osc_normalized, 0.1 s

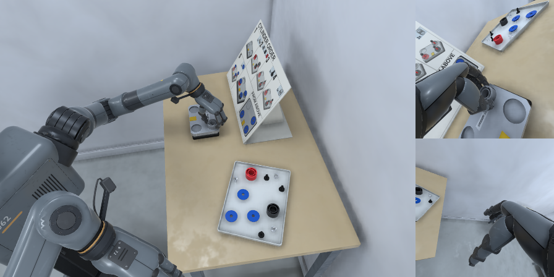R 506 -3 309, 0 0 -100, 100 0 0, 96, tips 17 -13 122, 29 106 123, 6 107 125, -18 107 121. L 330 589 52, 0 0 -100, -100 0 0, 33, tips 17 -21 123, 26 -70 124, 6 -70 124, -13 -42 56. Base. Camera 725 -72 915, -34 53 -78, 89 45 -9

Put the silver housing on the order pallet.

[0.000, 0.000, 0.000, 0.000, 0.000, 0.000, -1.00, 0.000, 0.000, 0.000, 0.000, 0.000, 0.000, 0.000, 0.000, 0.000, 0.000, 0.000, 0.000, -0.003, 0.004, 0.003, 0.000, 0.000, 0.000, 0.62, -0.006, 0.043, 0.011, 0.006, -0.029, 0.010, 0.000, -0.016, 0.006, 0.000, 0.000, 0.000, 0.000, 0.000, 0.000]
